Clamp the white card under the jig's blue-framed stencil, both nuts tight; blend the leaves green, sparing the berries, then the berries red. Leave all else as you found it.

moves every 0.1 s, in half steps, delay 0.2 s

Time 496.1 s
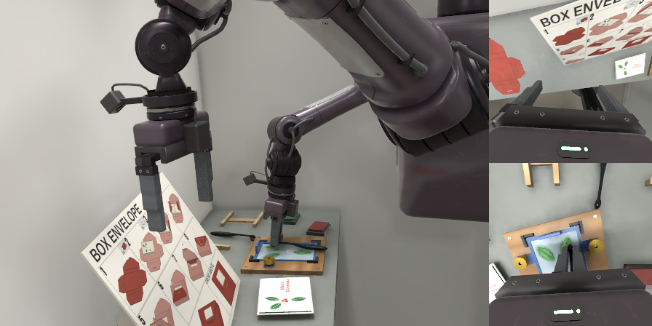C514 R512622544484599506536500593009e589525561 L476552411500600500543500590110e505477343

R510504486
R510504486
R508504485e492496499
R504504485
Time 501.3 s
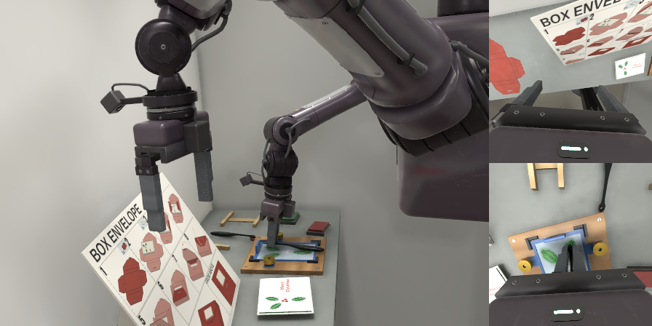C514 R509622543484599506536500593009e586525561 L476552411500600500543500590110e505477343

R515504490
R515504492
hold
R506504497
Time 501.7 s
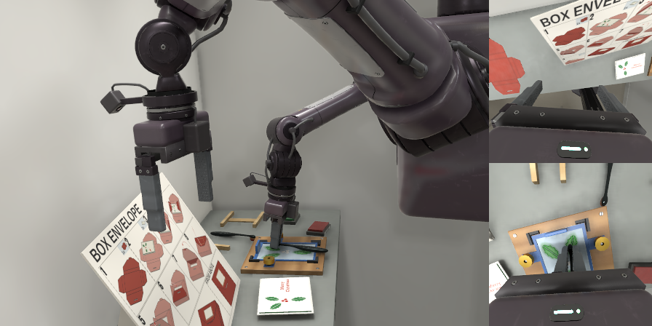C514 R512622541484599506536500593009e587525561 L476552411500600500543500590110e505477343

hold
hold
R504490497
R500472498
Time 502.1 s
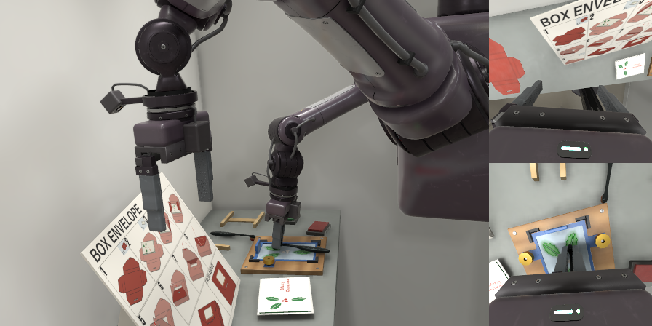C514 R512622541484599506536500593009e587525561 L476552411500600500543500590110e505477343

R479448495500498500500
R458438490500496500500
R423456484500494500500e424482482
R395482476500490500500
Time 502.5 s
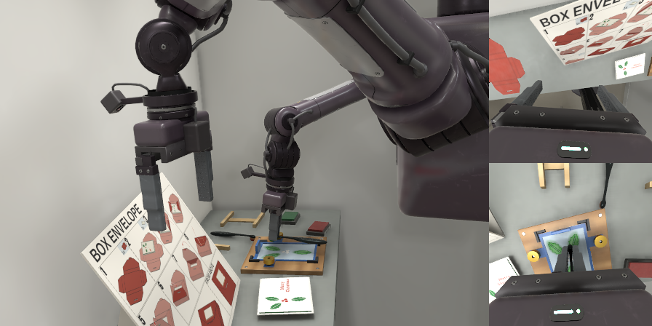C514 R509614540484599505535500594009e587524561 L477552411500600500543500590110e505477343

R381496474502490502500
R381498474502490502500
R383498476500490502500
R387498475501490504500
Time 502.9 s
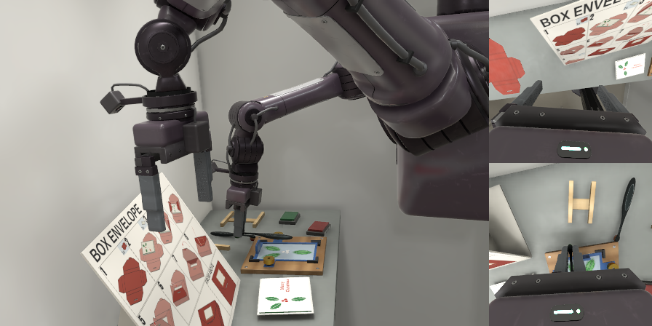C514 R486611535484599505528500596009e568522555 L476552411500600500543500590110e505477343

R395502478501490504500
R404508481500490502500e409498401
R427528485502492502500e422506401
R454554493e448532415
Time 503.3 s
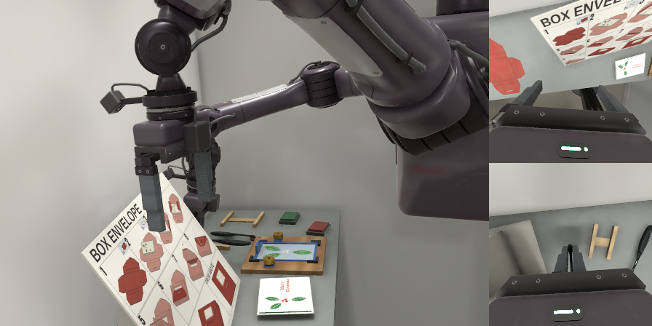C514 R461611530483599503521501598009e546523539 L476552411500600500543500590110e505477343

R484564499
R501550504
R507528505
hold
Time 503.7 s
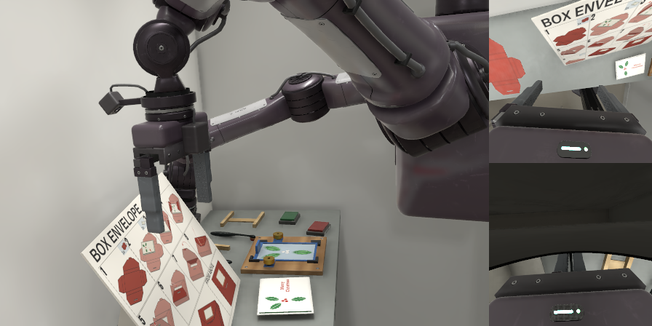C514 R451622528482598504518499598009e535528522 L476552411500600500543500590110e505477343

hold
hold
hold
hold
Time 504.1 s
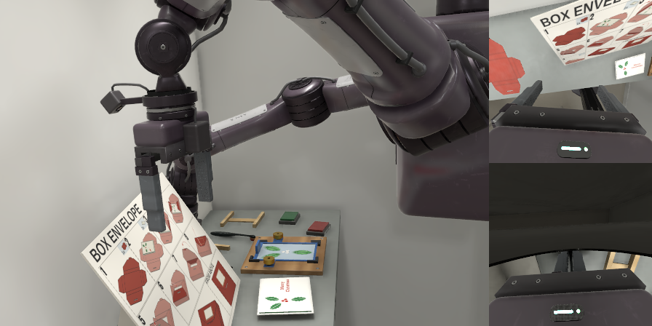C514 R452625528482598504518499598009e534530520 L476552411500600500543500590110e505477343

R508498501
R512498500
hold
hold
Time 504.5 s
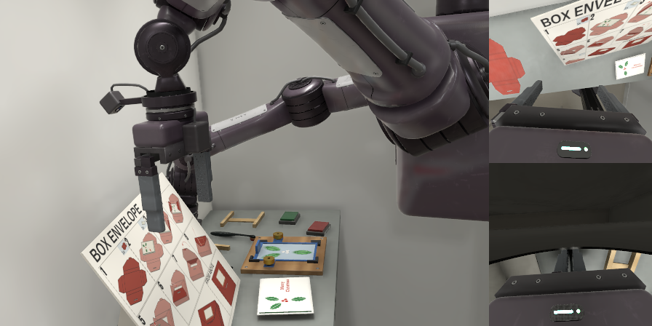C514 R452625528482598504518499598009e535530521 L476552411500600500543500590110e505477343

hold
R504498499498500500525
hold
R506498501
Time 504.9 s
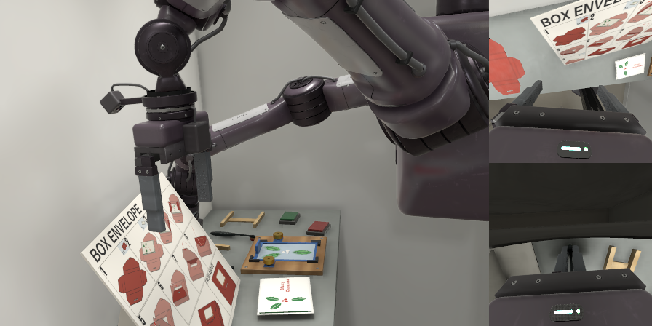C514 R452625528482598504518500598009e535530522 L476552411500600500543500590110e505477343

hold
hold
hold
hold
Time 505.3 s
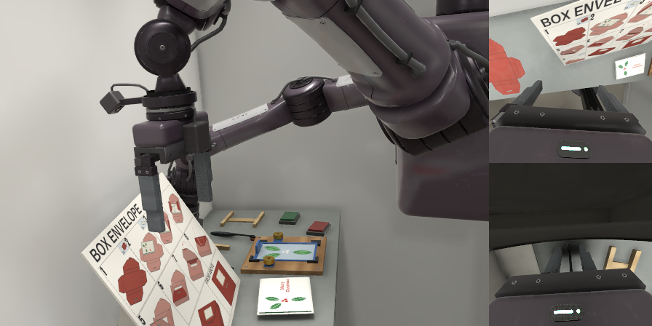C514 R452625529482598503518500598034e535530522 L476552411500600500543500590110e505477343

hold
R506482499
R508464501
R520438513500502498500
R539426530499508496500
R568446556499514494500
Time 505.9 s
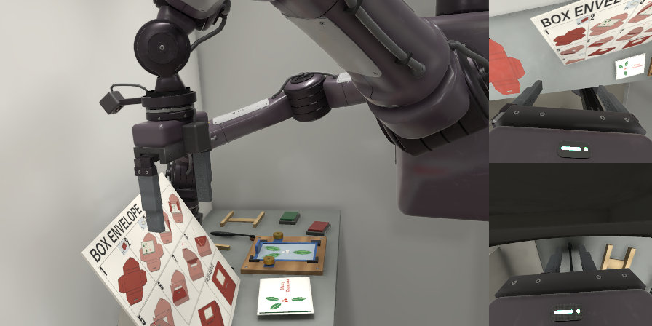C514 R453620529482598503518500598034e536528524 L476552411500600500543500590110e505477343

R593480576496520490500e551480569
R603498585496522488500
R601498585496522488500
R602500583494522489500
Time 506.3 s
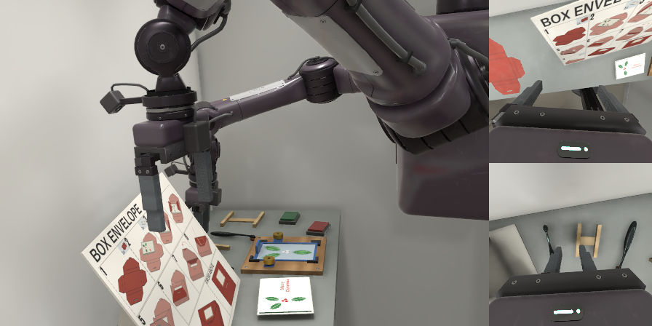C514 R468610542488599504530500595034e546520539 L476552411500600500543500590110e505477343

R598502582494522489500e555490538
R586522569494518491500e537492527
R565540552497514492500
R537540529499508494500
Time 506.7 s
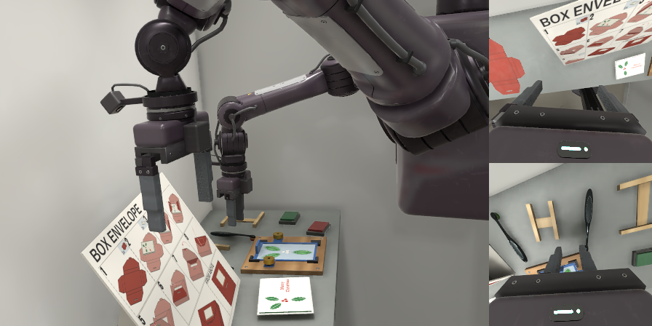C514 R489611561497600501545500589034e560519551 L477552411500600500543500590110e505477342

R514530510
R502518500500500500500
R502508498
R504502497
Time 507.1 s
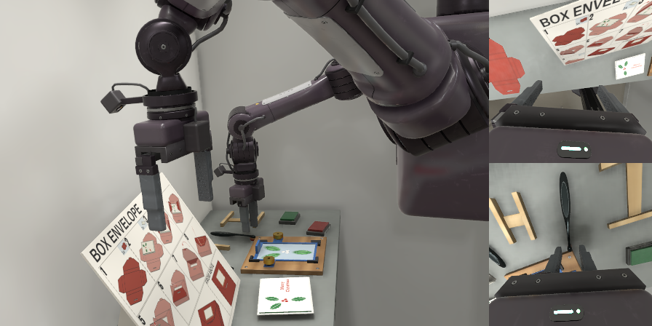C514 R496620566500600500550500587034e564521553 L476552411500600500543500590110e505477343

hold
R502500498
hold
hold
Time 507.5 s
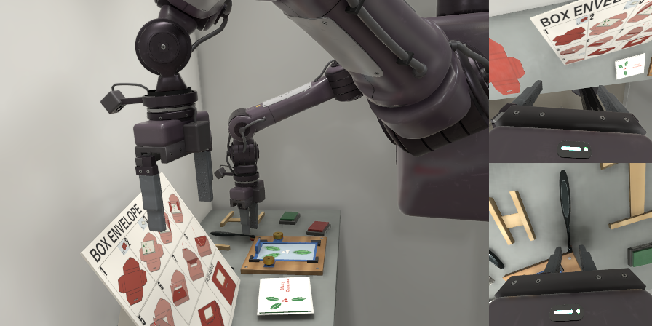C514 R496620566500600500550500587034e564522553 L477552411500600500543500590110e505477343

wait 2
R504498499
hold
R502498500
R500498498
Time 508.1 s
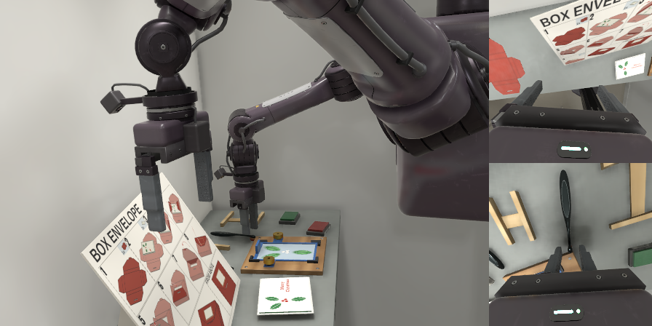C514 R496621566500600500550500587034e564522553 L476552411500600500543500590110e505477343

hold
hold
hold
R502508498500502500500
R501516496
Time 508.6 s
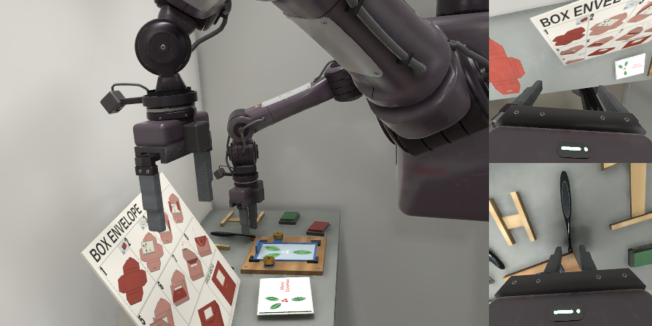C514 R496621566500600500550500587034e563522553 L476552411500600500543500590110e505477343

R501518496500502500500
R500516498
hold
R504502499
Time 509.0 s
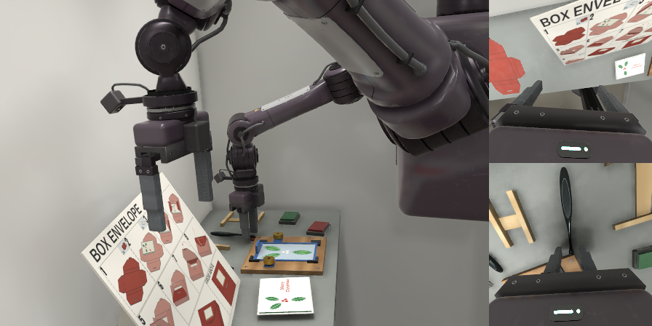C514 R496624566500600500551500586034e562524552 L476552411500600500543500590110e505477343

R504498499
hold
hold
hold
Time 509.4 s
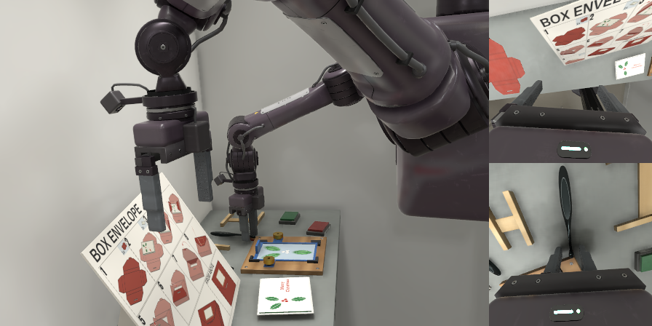C514 R496625566500600500551500586034e562524552 L476552411500600500543500590110e505477343

R502498498
R500498498
hold
hold
hold
R504498497500500500466
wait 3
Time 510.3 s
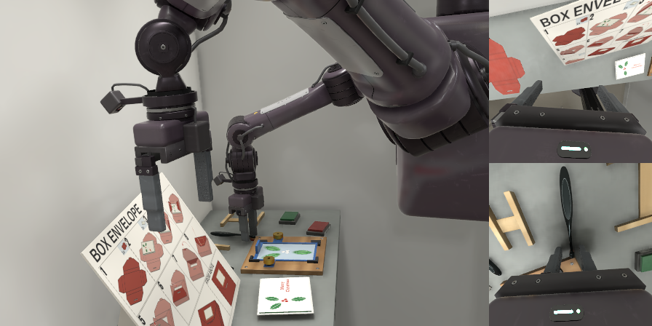C514 R495625566500600500551500586034e562524551 L476552411500600500543500590110e505477343

hold
hold
hold
hold
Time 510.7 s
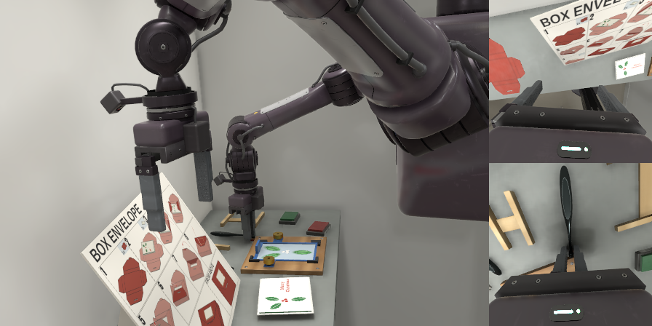C514 R495625566500600500551500586010e562524551 L476552411500600500543500590110e505477343

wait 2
R502486500
R504468499500498500500
R508444499500492500500
R514428500500482500500
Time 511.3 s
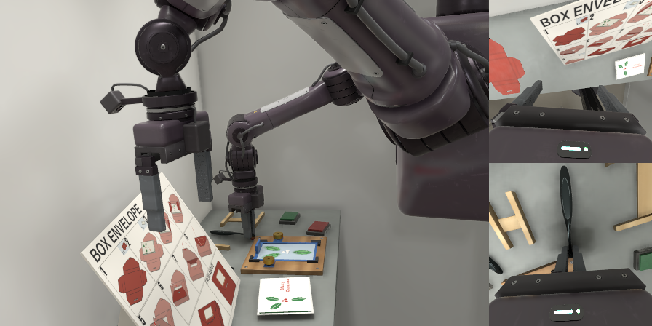C514 R495623566500600500551500586009e562524552 L476552411500600500543500590110e505477343

R531444501500458502500
R549472502500434502500e542470520 Le497498505
R557492503500424500500e546476521
R555496503500422500500e545482517
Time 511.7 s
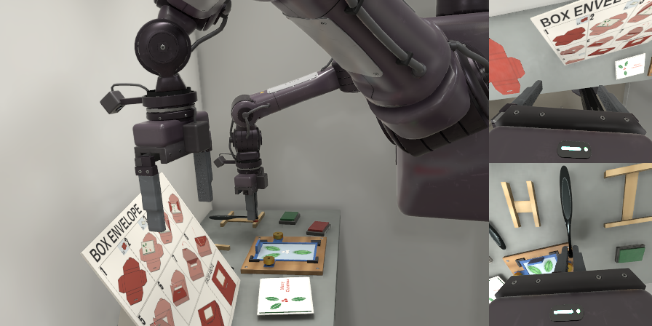C514 R500611566499600500529500596008e568517555 L476552411500600500543500590110e505477343

R555500501500420500500e545486515
R555500501498420502500e547490513
R555498501498422502500e546490511
R557498501500420500500e542490508
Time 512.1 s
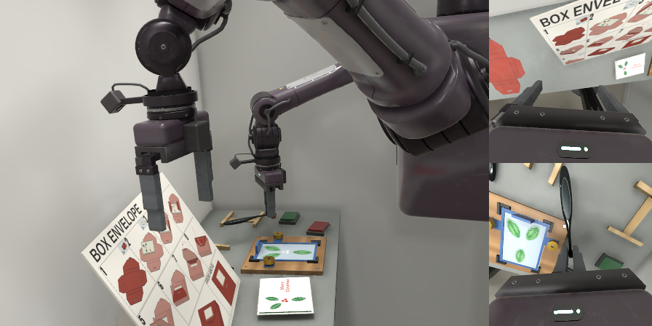C514 R512611567498600500469500595008e580513560 L476552411500600500543500590110e505477343

R555498501500420500500e539492506
R555500501498420500500e543494505
R555498501498420500500e541494504
R555498499498420500500e543504503
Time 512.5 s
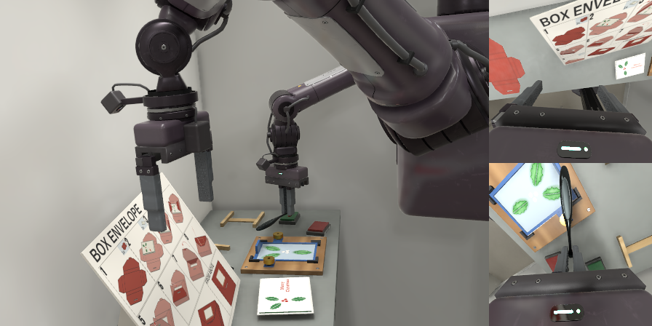C514 R524611568498600498420500560008e591510562 L477552411500600500543500590110e505477343

R555498499498420500500e543510501
R555502501498422500500e538508500
R549508502498432500500e526504498
R538516500498446500500
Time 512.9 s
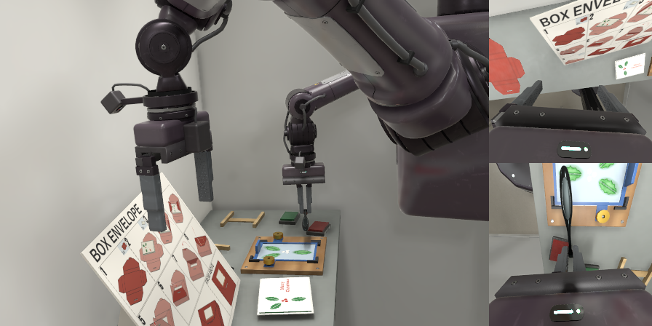C514 R536611568500600496400500504008e602511563 L477552411500600500543500590110e505477343

R522520499500468500500
R508518499500488500500
R502514500e490508502
R502508498500498500500e494512501
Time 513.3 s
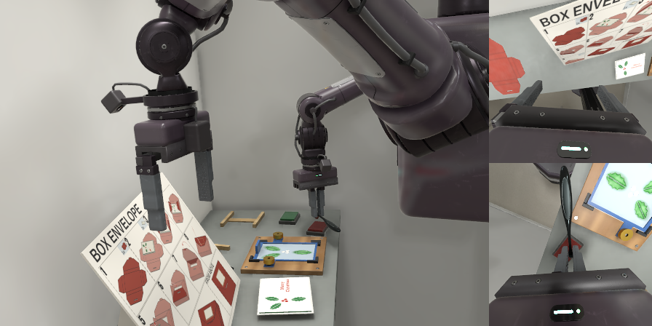C514 R542615568501600495404500471008e608512562 L477552411500600500543500590110e505477343

hold
R502500498
hold
hold
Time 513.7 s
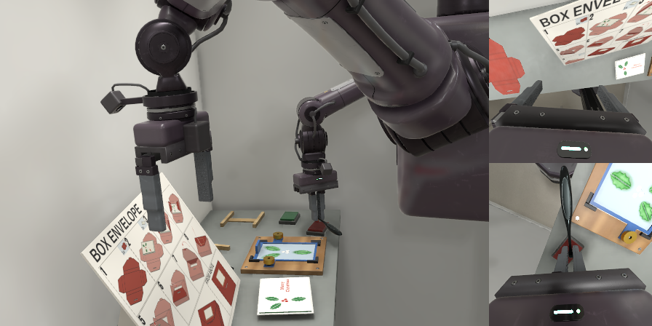C514 R543616569501600495405500469008e607514563 L477552411500600500543500590110e505477343

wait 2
R502510502
R503522506
R503520508
R505512507
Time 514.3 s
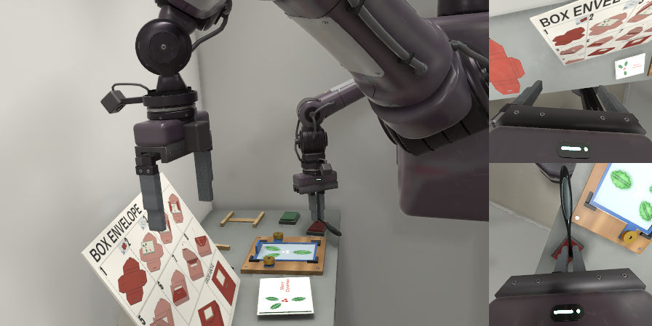C514 R543618569502600495405500469008e606514563 L477552411500600500543500590110e505477343

R507504507
R509502509
R510502513
R508502513
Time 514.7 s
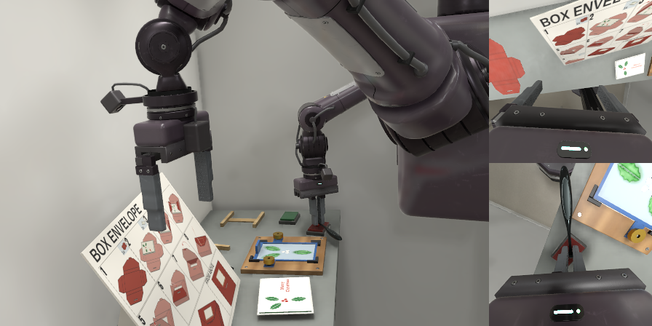C514 R543620571501600495405500469009e606515563 L477552411500600500543500590110e505477343

R508502511
R507502507e498510500
R507502505e500508500
R507502505e496504499
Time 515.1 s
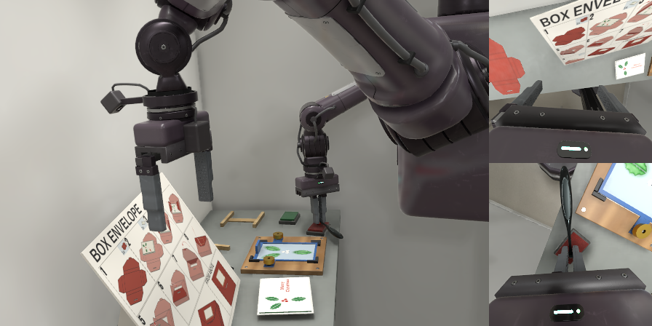C514 R544620573501600495405500469008e607515563 L477552411500600500543500590110e505477343

Re496506501
hold
hold
R504490499
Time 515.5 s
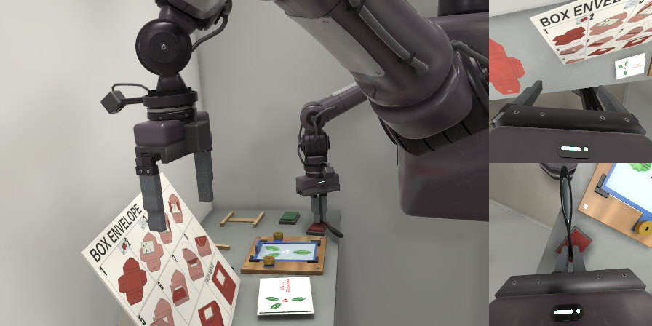C514 R545620574501600495405500469008e608516563 L477552411500600500543500590110e505477343

R504474497500498498500
R491456483500488500500
R478450465500476500500
R462466441500456500500
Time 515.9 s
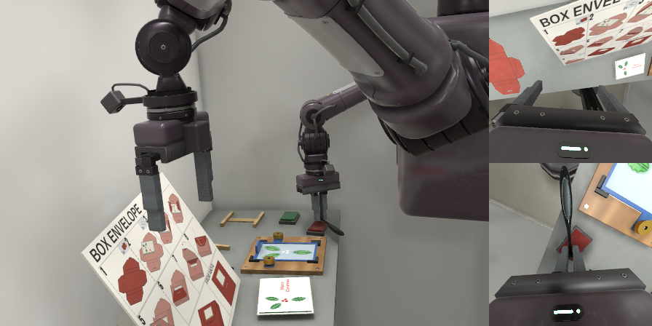C514 R545617574502600495405500468008e609515562 L476552411500600500543500590110e505477343

R445486420500438498500e434486502
R437498409500430498500e415486499
R435498407500428500500e414486495
R439500406500428500500e409488488
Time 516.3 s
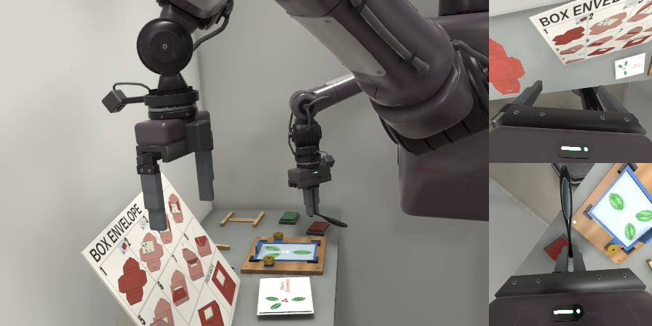C514 R535611560504600496424501435008e597513563 L477552411500600500543500590110e505477343

R444504414498432500500
R457520434498448500500
R468536454500464500500
R486542476500482500500
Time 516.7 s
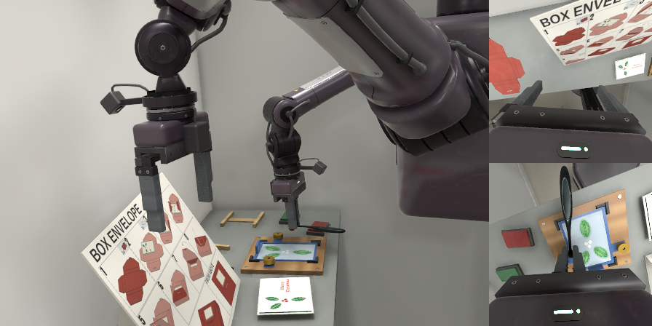C514 R523612543506600498463501407008e583511561 L476552411500600500543500590110e505477343

R497532494
R502516502
hold
R502498500500500500500
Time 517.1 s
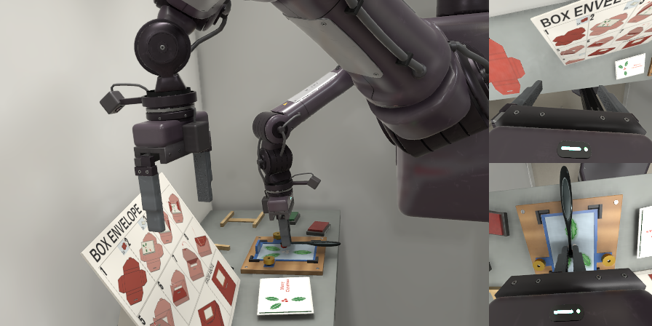C514 R518620537507600499478501402008e575514558 L476552411500600500543500590110e505477343

R502498498
hold
R502502498500498502500
R502504498
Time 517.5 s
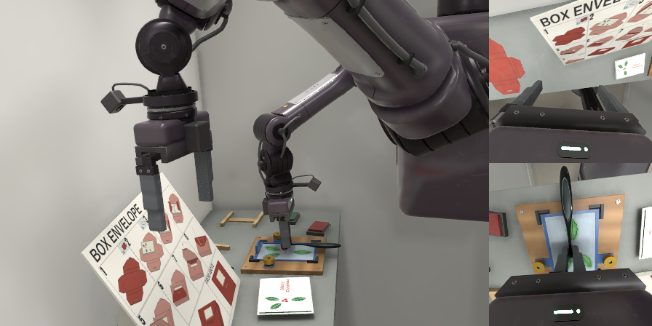C514 R518620537506600499478500402008e575514558 L477552411500600500543500590110e505477343

R502506500
R500506500
R497504496
R497504492
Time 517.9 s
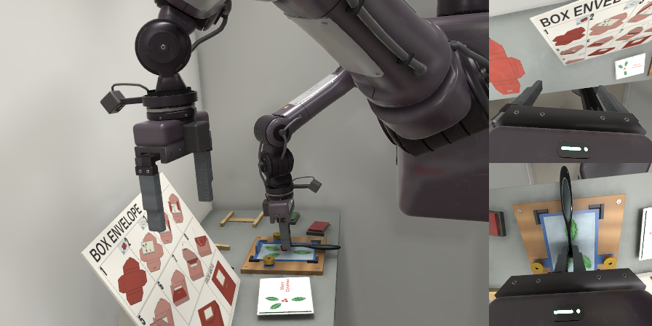C514 R518621536506600499479500402009e575515558 L477552411500600500543500590110e505477343

R501504492
R504504489
R512504488
R516504487
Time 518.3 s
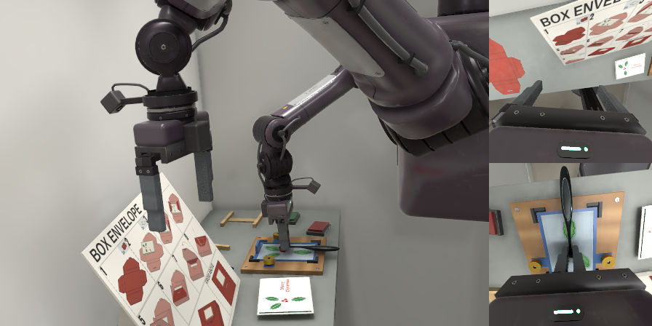C514 R517621535505600499479501402008e574515558 L476552411500600500543500590110e505477343

R517504489
R517504493
R514504500
R513504508
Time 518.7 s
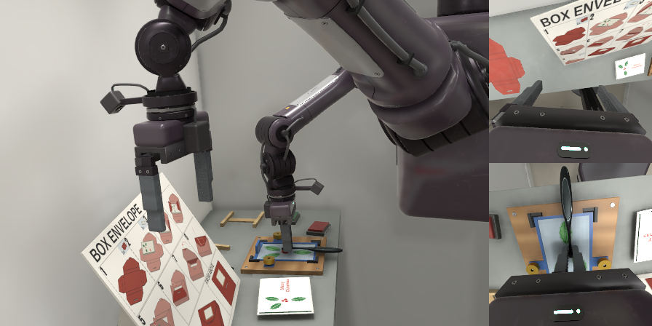C514 R519621533505600499479501402008e575515558 L476552411500600500543500590110e505477343

R511504517
R509504521
R507504519
R504504514
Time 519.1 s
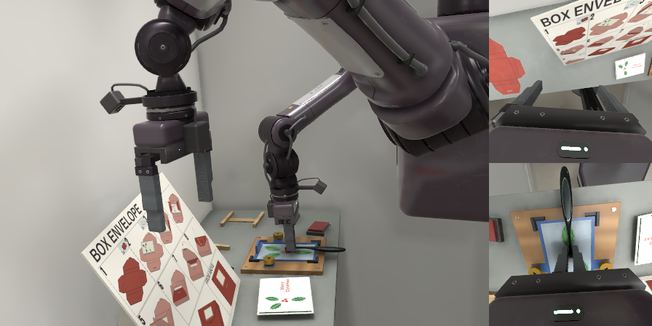C514 R521621534505600499480500402008e577515559 L476552411500600500543500590110e505477343

R497504509
R494504503
R489504498
R489504492
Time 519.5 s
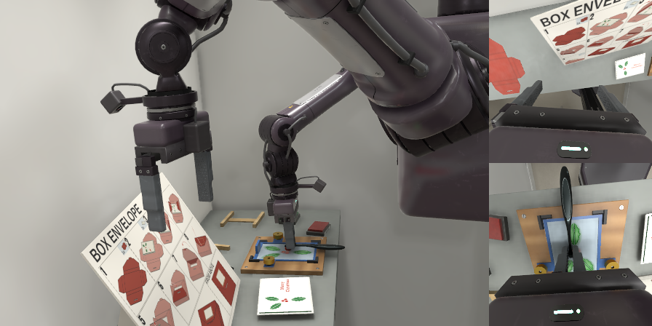C514 R520621537505600499479500402008e577515559 L477552411500600500543500590110e505477343

R493504493
hold
hold
hold
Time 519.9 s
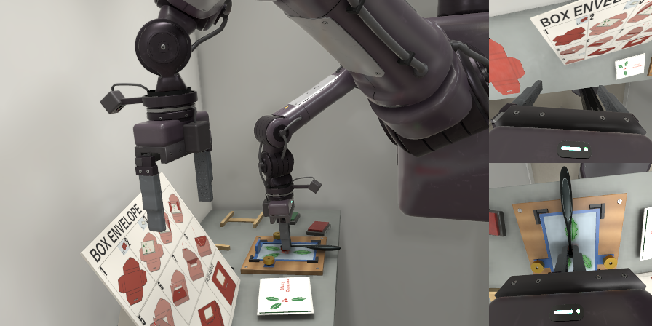C514 R518621537505600499479501402008e575515558 L476552411500600500543500590110e505477343

R501504496
R499502492
R500502490
R504502489
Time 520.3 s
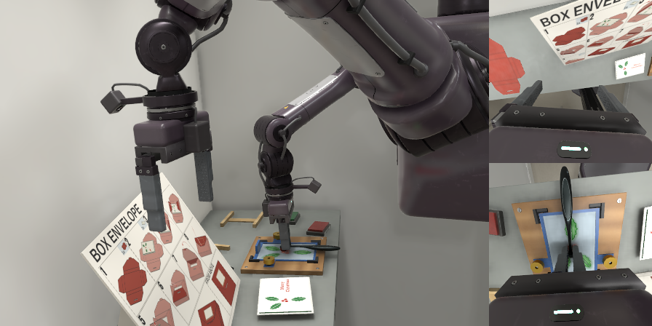C514 R518621536505600499479500402008e575515558 L477552411500600500543500590110e505477343

R512502488
R516502487e498496498
R517502489
R515502494
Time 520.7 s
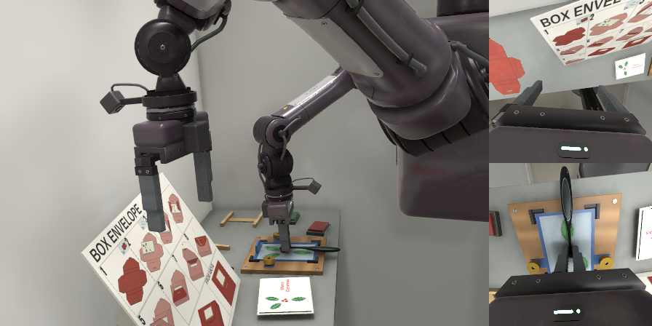C514 R518621534505600499479501402008e574515558 L476552411500600500543500590110e505477343

R512502500
R511504508
R511504517
R509502521
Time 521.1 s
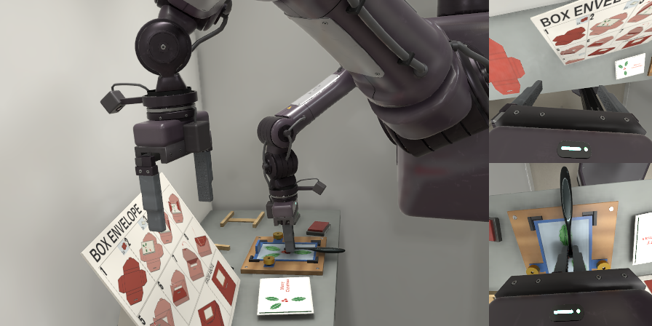C514 R520621533505600499479500402008e576515558 L476552411500600500543500590110e505477343

R505502519
R500504514
R497504509
R494502503
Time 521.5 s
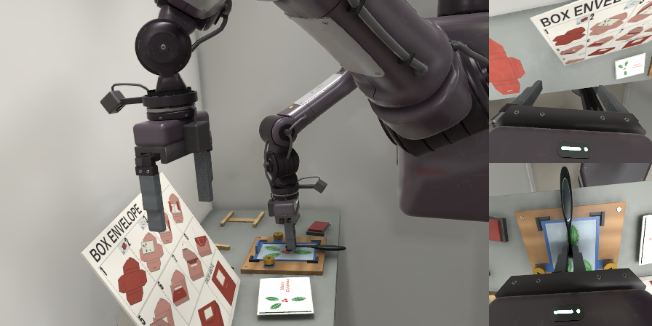C514 R521621537505600499479500402008e577514559 L477552411500600500543500590110e505477343

R489502498
R487502492
R490502489
R494502491
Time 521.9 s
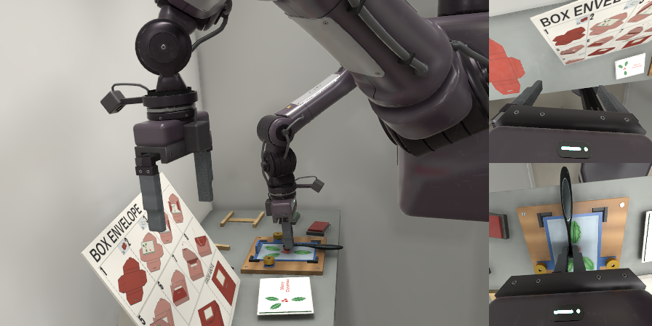C514 R519621537506600499479500402008e576515559 L477552411500600500543500590110e505477343

R498502490
R504502489
R510502488
R514502488
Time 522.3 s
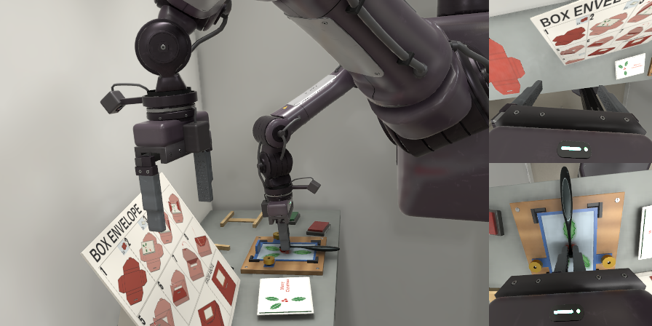C514 R518621535505600499479500402008e574515558 L476552411500600500543500590110e505477343

R517502489
R515502494
R512502500
R511502508
